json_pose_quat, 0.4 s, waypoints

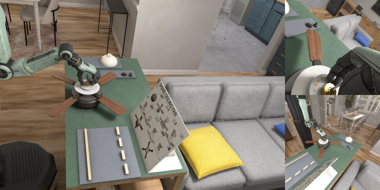R 501 -78 146, 0 0 -100, 100 2 0, 39, tips 20 27 149, 31 85 150, 8 86 150, -14 49 79. Base. Camera 172 -1248 1014, 43 68 -60, 89 -42 16
{"arm": {"position": [0.501, -0.078, 0.146], "rotation": [0.002, 0.700, 0.714, -0.001], "gripper": 0.039, "thumb": [0.020, 0.027, 0.149], "index": [0.031, 0.085, 0.150], "middle": [0.008, 0.086, 0.150], "ring": [-0.014, 0.049, 0.079]}, "base": [0.000, 0.000, 0.000]}

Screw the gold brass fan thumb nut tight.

{"arm": {"rotation": [0.001, 0.458, 0.889, -0.002], "gripper": 0.040, "index": [0.032, 0.084, 0.150], "middle": [0.008, 0.085, 0.150]}}
